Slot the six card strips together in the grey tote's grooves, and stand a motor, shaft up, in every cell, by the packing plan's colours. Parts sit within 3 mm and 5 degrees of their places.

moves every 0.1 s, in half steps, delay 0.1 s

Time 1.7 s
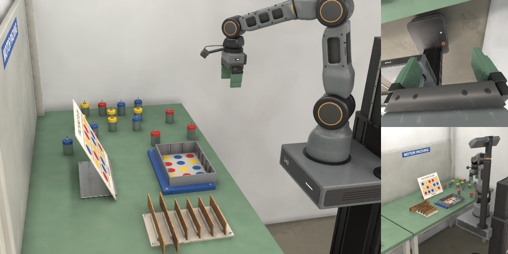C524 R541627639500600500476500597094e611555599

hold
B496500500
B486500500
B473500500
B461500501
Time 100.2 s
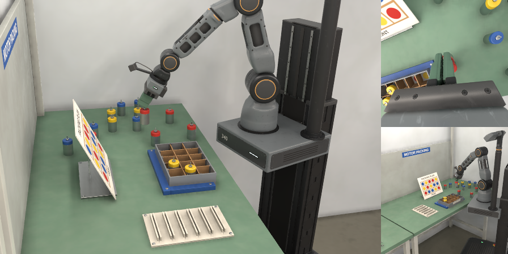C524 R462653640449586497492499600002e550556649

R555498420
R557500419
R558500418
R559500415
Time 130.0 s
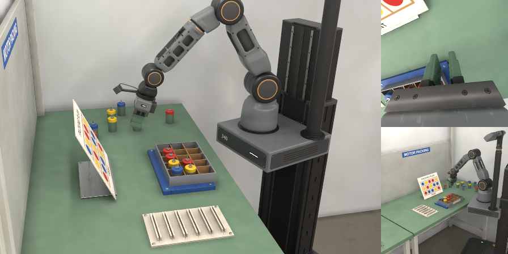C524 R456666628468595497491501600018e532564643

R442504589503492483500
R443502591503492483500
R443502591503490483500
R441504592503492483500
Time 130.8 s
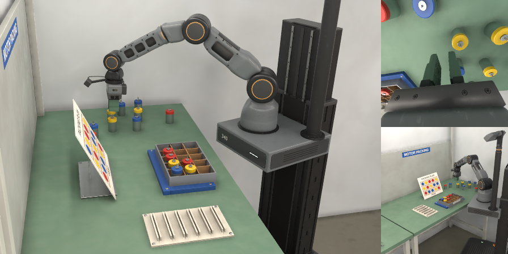C524 R428668670496600498477501597018e507587660

R486518519
R496506505
hold
hold
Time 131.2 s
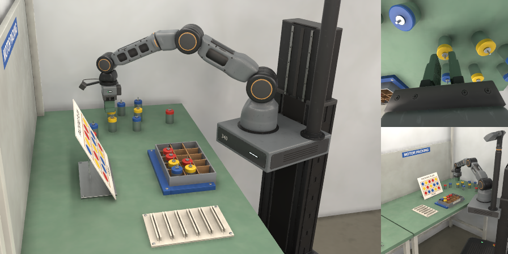C524 R424672676500600500475500597018e503595662

hold
hold
R500512500
R500524500
R500530500
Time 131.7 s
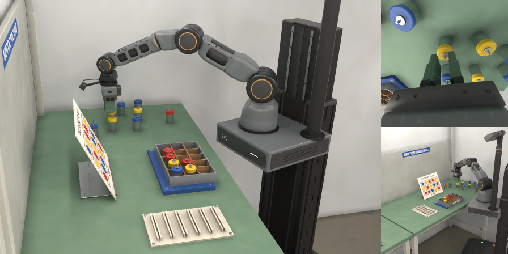C524 R424673676499600500475500597018e503595662

R500524500
R500514500
hold
hold
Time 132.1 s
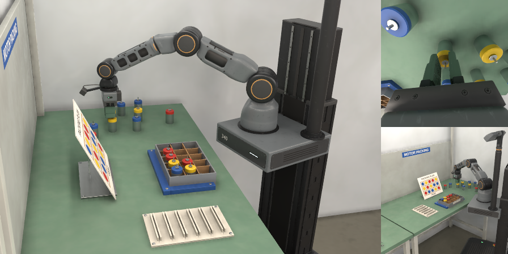C524 R424678676499600500475500597018e501597662

R500500500500498500482
hold
hold
hold
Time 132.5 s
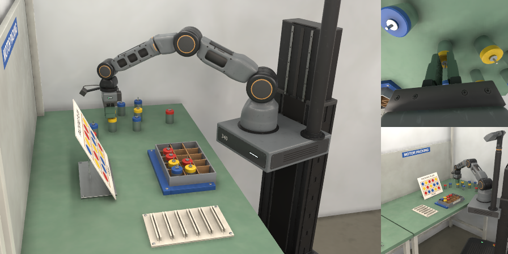C524 R424678676499600500474500597008e501597662

hold
hold
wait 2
R500472500
R502442499
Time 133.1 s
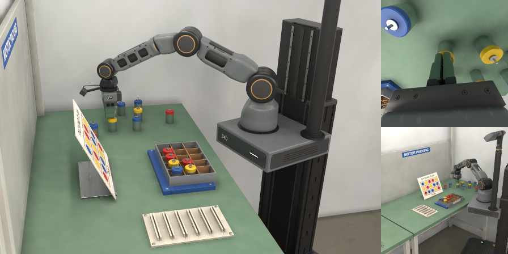C524 R424678676499600500474500597002e501597662

R508416490
R519408478
R538424460
R558446442
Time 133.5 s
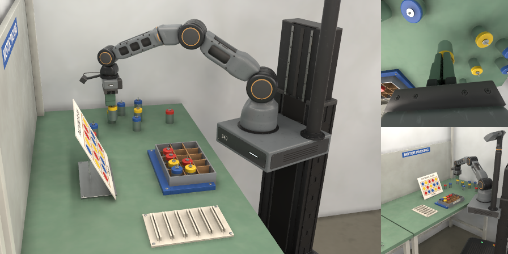C524 R426662673499600500474500597002e506588661

R566470430
R571488426
R573498425
R574498424
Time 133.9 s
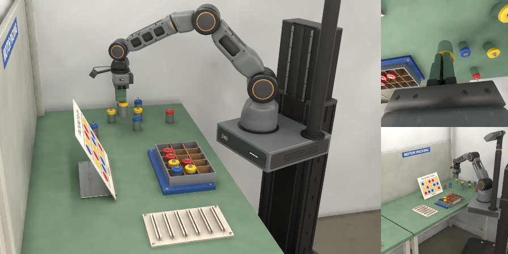C524 R440655659499600500474499597002e518574654

R572498423
R572498423
R573498425
R573498425
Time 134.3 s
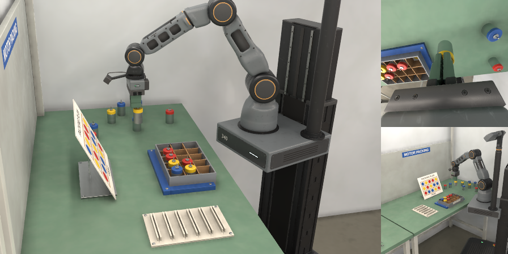C524 R457655642499600500474499597002e530565647

R573500425
R571502426
R566514430
R557528438
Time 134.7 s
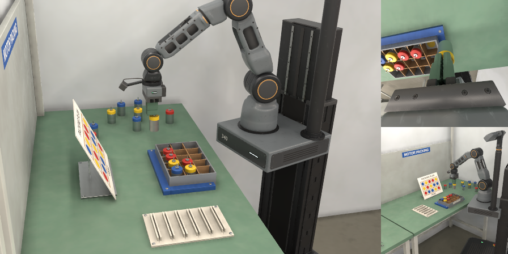C524 R473655626499600500475499597002e541560643

R537540461
R517542482
R504528495
hold
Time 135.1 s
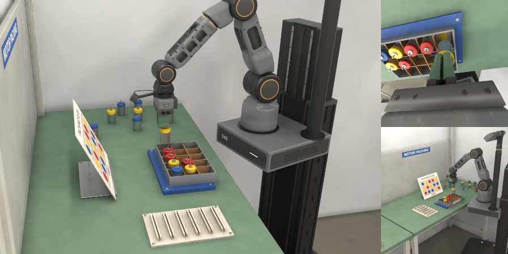C524 R482662617499600500475500597002e542560640

hold
hold
R501510497
R502522496
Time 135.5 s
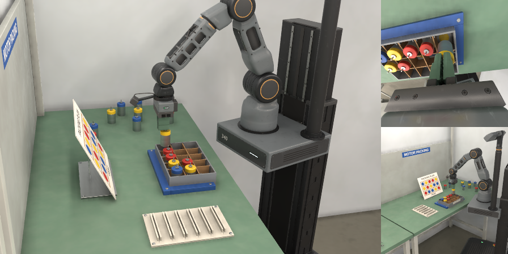C524 R482665617499600500475500597002e541560639

R501532497
R500536500
R501540502499502498500
R503536501
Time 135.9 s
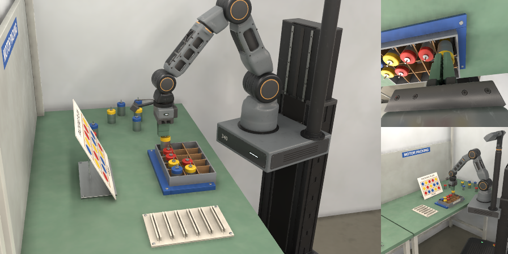C524 R482670616499600500474500597002e537562638

R502526499500500500500
R500516500500500500515
R500506500500500500500
hold
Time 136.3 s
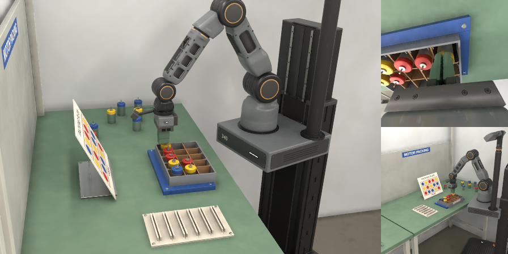C524 R482678616500600500475500597002e533564636

hold
hold
hold
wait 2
R499476503
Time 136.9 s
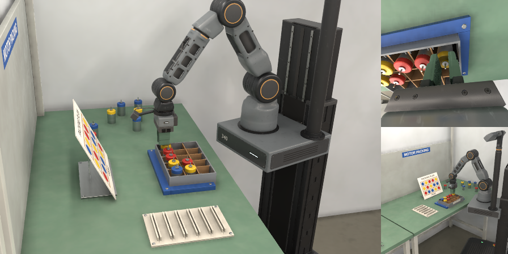C524 R482678616500600500475500597017e533565636

R495452511
R487452535
R475464560
R468480582
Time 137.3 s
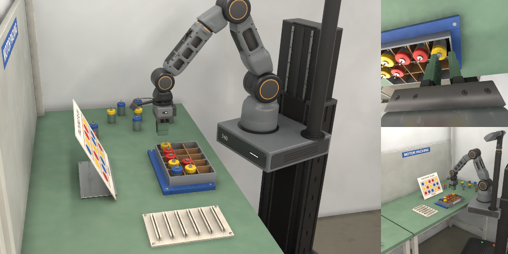C524 R480669622500600500475500597017e538562639

R464492594
R462500598
R462502598
R462502598
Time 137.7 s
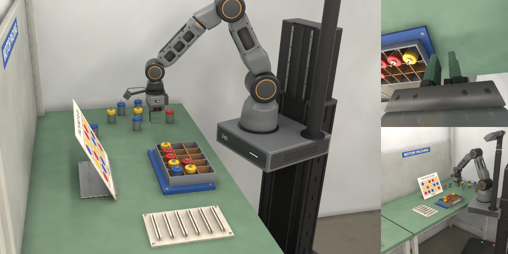C524 R472667642500600499475501597017e535562646

R463502597
R462502598
R462500598
R462502598
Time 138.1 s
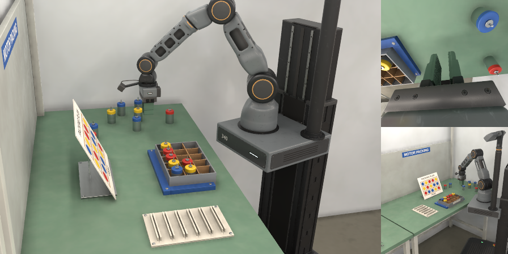C524 R463667663500600499475501597017e530565655

R462502598
R463502597
R463502597
R462502595
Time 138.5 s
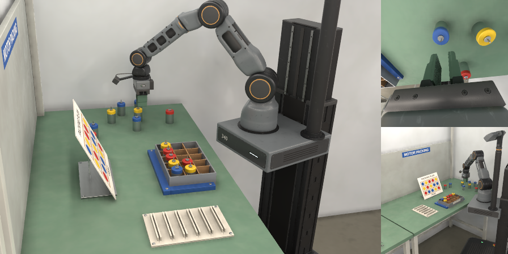C524 R455667685500600499475501597017e523571664

R465506591
R473516568
R484524542
R492518517
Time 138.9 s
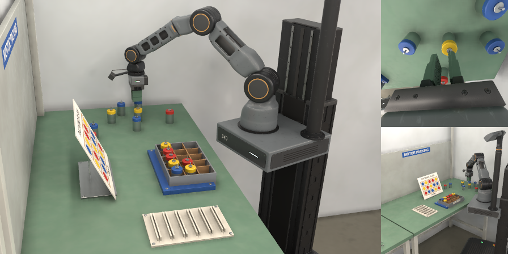C524 R448670702500600500475500597017e517580673

hold
R500500500
hold
R500502500
R500514500
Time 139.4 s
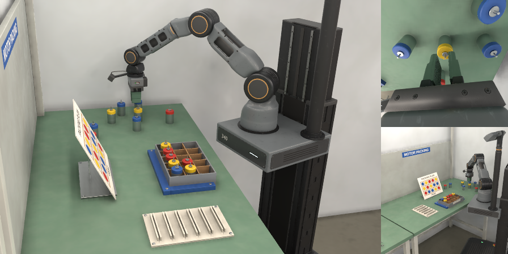C524 R447671704500600500475500597017e515582674

R502526499
R502532499502500499500
R500526500
R500514500
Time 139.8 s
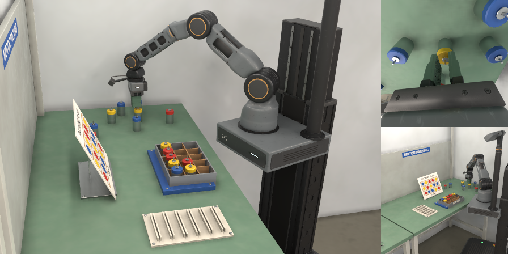C524 R448677703501600501475500597017e514584675

R500504500
hold
R500500500500500500483
hold
hold
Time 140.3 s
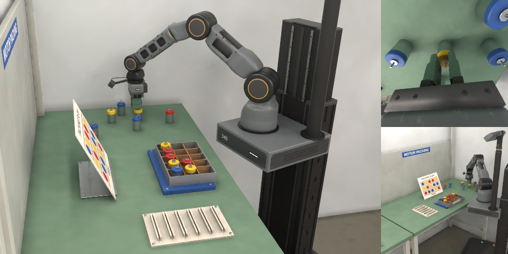C524 R448678703500600501475499597017e513585675

hold
hold
hold
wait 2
R500472500
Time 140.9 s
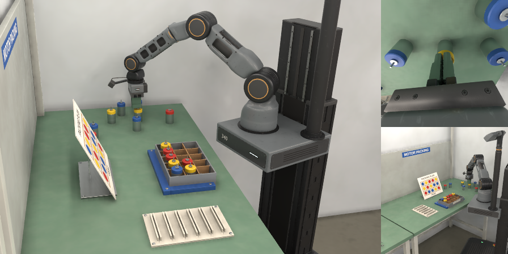C524 R448678704500600501475499597002e513585675

R499442498
R504416488
R511408473
R523422448
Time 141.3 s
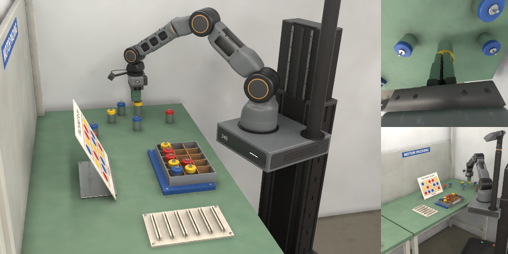C524 R448667702500600501475499597002e517580673

R535448426
R542472412
R545490405
R545498405
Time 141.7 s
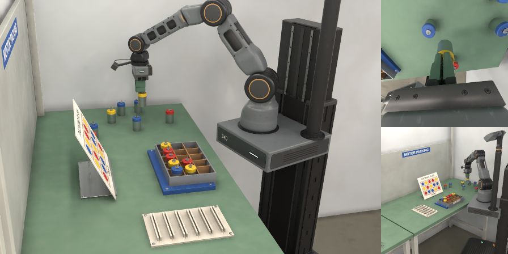C524 R454655690500600501475499597002e527568664

R545498405
R544498403
R544498403
R545500405
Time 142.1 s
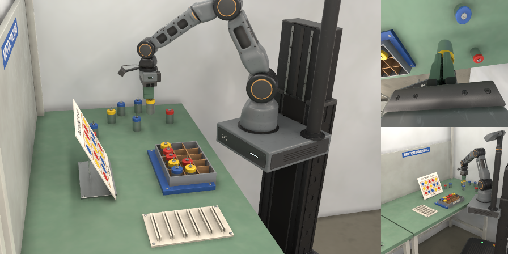C524 R465655666500600501475499597002e536562655

R547500404
R545498405
R544498403
R544500403
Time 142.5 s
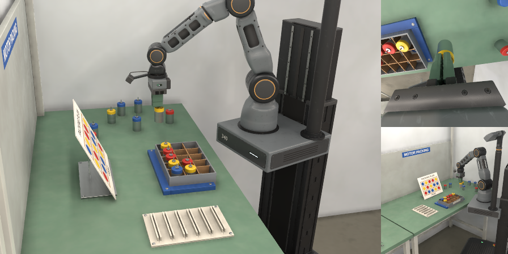C524 R476655646500600501475499597002e545558649

R545500405
R545498405498500501500
R544498403
R544500403
